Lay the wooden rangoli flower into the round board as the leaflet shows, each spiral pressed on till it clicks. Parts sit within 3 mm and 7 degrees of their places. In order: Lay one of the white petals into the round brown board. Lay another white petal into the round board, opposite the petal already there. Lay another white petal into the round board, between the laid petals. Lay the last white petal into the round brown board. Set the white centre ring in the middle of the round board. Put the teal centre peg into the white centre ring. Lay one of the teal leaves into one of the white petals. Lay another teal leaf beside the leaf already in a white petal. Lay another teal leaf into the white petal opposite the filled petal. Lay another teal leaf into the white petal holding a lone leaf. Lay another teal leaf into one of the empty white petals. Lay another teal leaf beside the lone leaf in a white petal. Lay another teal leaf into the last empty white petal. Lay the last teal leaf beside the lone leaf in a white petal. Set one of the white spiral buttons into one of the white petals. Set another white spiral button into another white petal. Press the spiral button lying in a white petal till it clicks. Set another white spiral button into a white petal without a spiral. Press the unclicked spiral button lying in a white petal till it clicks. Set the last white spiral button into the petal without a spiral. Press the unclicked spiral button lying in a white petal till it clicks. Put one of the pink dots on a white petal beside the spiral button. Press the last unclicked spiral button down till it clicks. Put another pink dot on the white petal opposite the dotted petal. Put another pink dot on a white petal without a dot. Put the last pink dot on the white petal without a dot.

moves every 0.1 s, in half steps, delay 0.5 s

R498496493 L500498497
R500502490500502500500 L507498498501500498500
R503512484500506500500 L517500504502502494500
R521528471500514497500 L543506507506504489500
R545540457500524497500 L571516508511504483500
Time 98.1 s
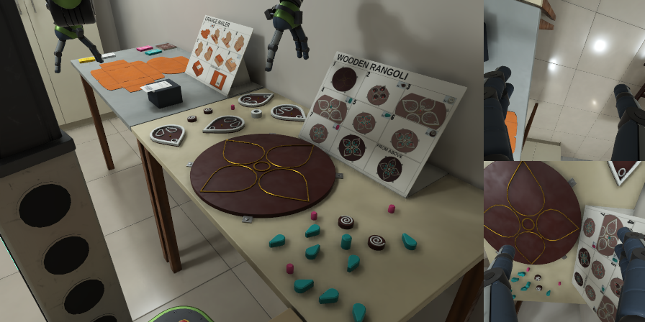C532 R529579507500600500572500569126t500425646i512574647m488574647e515499440 L354592565500600500427500431126t500575645i512426647m488426647e393534494

R570550441501534496500 L597528514521492481500
R587556427501540496500 L615536520533476481500
R593560413499544494500 L622538521539458483500
R592558405499546494500 L620534517539446483500
R587556398499548494500 L612528511536440480500
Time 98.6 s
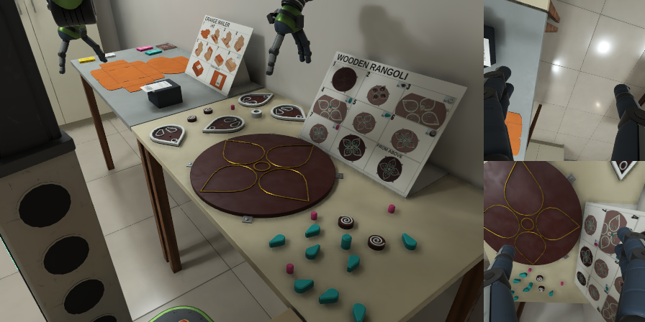C532 R531581506500600499575500566126t500425646i512574647m488574647e515502439 L357592566503600501427503432126t500575645i512426647m488426647e394534494

R581554393498550496500 L602524500532436479500
R575552388498550496500 L594520488525434479500
R570550382500550497500 L588518476519432477500
R560546374500552497500 L583514467512432476500
R553544371498554499500 L578514455506430477500
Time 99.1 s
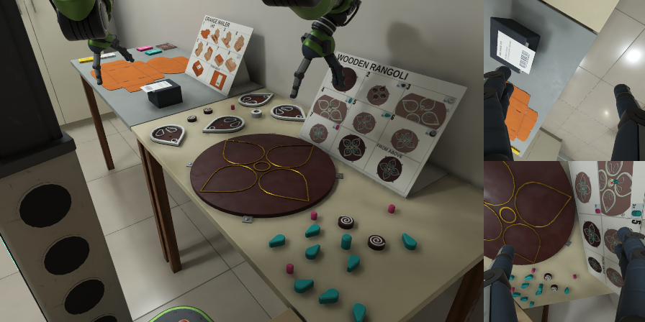C532 R551595488504600498593497537126t500425646i512574647m488574647e522518424 L384601571513595530448532421126t500575645i512426647m488426647e401541485

R543540367498554499500 L574512444499430476500
R535536364498554499500 L570512433494430475500
R523532360498556499500 L566512425489430476500
R516528356497558500500 L563510415484430475500
R501522355499560502500 L562508404477432474500
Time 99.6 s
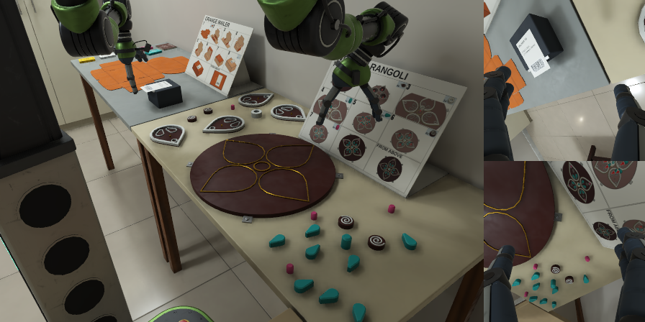C532 R567607463505600495600495499126t500425646i512574647m488574647e525533404 L405605569506587549499550413126t500575645i512426647m488426647e408548471

R491516354499562502500 L561506395472434475500
R480510356500564503500 L561504390465434477500
R469502357500566503500 L559500383462436477500
R458492361502568501500 L553496383459440480500
R447482365502570501500 L545492390460446483500
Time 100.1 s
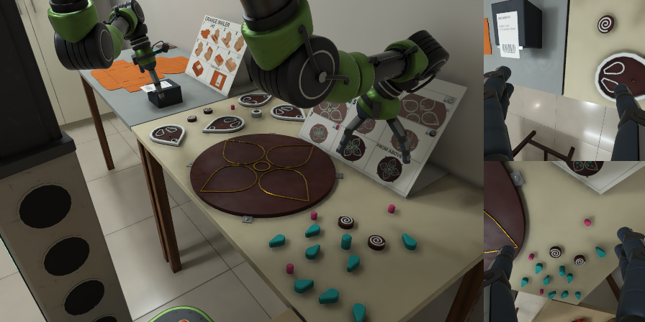C532 R574615432502600493590495456126t500425646i512574647m488574647e519544382 L420608553496590544553539425126t500575645i512426647m488426647e411551457

R449472379506566499500 L529490413464456487500
R459462398507558495500 L513492439475468493500
R479460427505544494500 L505496465485480496500
R500466456502526491500
R510478478501512493500
